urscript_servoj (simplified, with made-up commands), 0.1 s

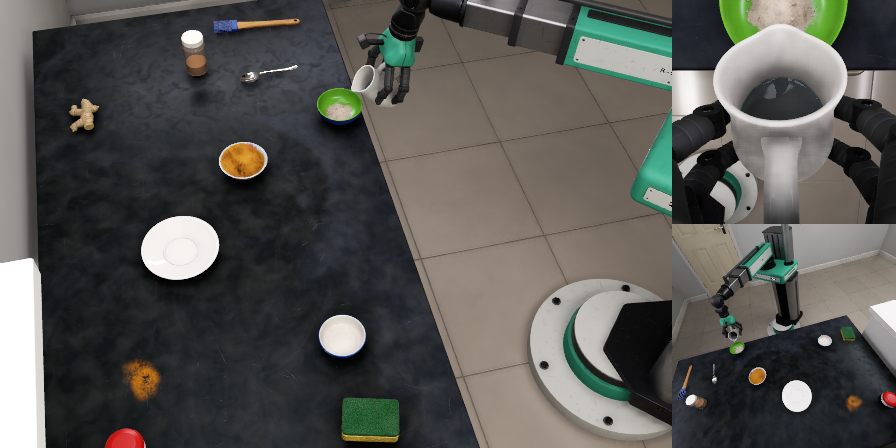R joints -11 76 76 7 -79 54, 710 161 64, 16 16 -97, 72 -69 1, 57, tips 19 -37 146, 18 36 146, -18 37 146, -18 -38 146. Torso joints 724. Camera 126 1333 1320, 30 -51 -80, -85 -53 1
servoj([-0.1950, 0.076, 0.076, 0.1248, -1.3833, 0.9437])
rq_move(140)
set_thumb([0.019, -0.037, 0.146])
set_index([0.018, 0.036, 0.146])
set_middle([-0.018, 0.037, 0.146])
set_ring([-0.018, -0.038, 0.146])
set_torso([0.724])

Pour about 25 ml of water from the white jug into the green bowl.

servoj([-0.2195, 0.087, 0.087, 0.0555, -1.4740, 0.9768])
rq_move(170)
set_thumb([0.019, -0.005, 0.136])
set_index([0.018, -0.009, 0.129])
set_middle([-0.018, -0.008, 0.129])
set_ring([-0.018, 0.007, 0.129])
